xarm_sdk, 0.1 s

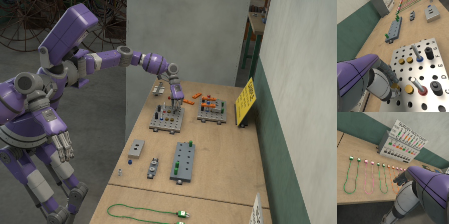R 375 -406 318, 0 0 -100, 92 -38 0, 96, tips 15 -12 123, 21 106 124, 4 106 125, -13 107 122. L 508 492 55, 0 0 -100, -65 76 0, 12, tips 15 -32 125, 24 -58 125, 7 -60 125, -10 -44 55. Base. Camera 939 -1139 954, -24 84 -48, 95 31 7
right.set_servo_cartesian([374.9, -406.3, 318.4, 180.0, -0.2, 67.5])
right.set_gripper_position(850)
right.move_thumb(15.0, -12.1, 123.1)
right.move_index(21.1, 105.7, 124.2)
right.move_middle(4.0, 106.3, 125.3)
right.move_ring(-12.5, 106.7, 121.6)
left.set_servo_cartesian([507.9, 492.2, 54.8, 179.9, 0.1, -139.7])
left.set_gripper_position(106)
left.move_thumb(15.3, -32.0, 124.8)
left.move_index(24.2, -58.5, 124.9)
left.move_middle(6.6, -59.6, 125.3)
left.move_ring(-10.0, -43.5, 55.2)
base.move(0.0, 0.0, 0.0)

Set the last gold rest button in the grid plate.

right.set_servo_cartesian([374.9, -406.3, 318.4, 180.0, -0.3, 67.5])
right.move_thumb(14.9, -12.0, 123.1)
left.set_servo_cartesian([507.8, 492.1, 47.2, 179.8, 0.2, -139.8])
left.set_gripper_position(0)
left.move_thumb(15.3, -44.4, 120.9)
left.move_index(23.2, -54.6, 123.6)
left.move_middle(6.0, -51.2, 121.7)
left.move_ring(-9.9, -42.9, 55.6)
